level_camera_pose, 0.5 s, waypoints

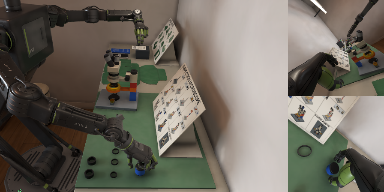R 30 723 621, -1 100 0, 100 1 4, 55, tips 15 11 124, 24 82 126, 6 82 125, -10 40 66, -21 39 60. L 3 502 1388, 11 86 -49, -18 51 84, 51, tips 15 -14 124, 24 -80 125, 6 -80 125, -10 -41 66, -21 -39 59. Base. Camera 778, 3 54 84, 100 -6 0
R508681405499600500600501504055t500500500i500500500m500500500r500500500l500500500 L501626597511586451482551584051t500500500i500500500m500500500r500500500l500500500 B500500500

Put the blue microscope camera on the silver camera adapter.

R507684405500600500600500504041t500513500i500488500m500488500r500500499 L501626597510587451482550585051l501500500
